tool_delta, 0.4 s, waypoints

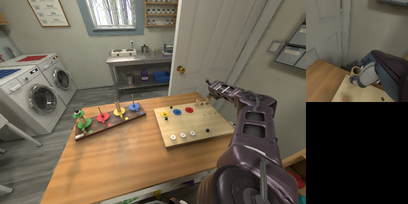R 426 452 616, -12 86 49, 97 1 22, 10, tips 13 23 104, 13 53 105, 5 37 58, -8 34 52, -17 33 47. Base. Head -32 39. Camera 550, 0 64 77, 100 0 0

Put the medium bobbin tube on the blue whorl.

R533461454503500493490t501516495i502486495m500500497r500500498l500500498 B500500500 E500500
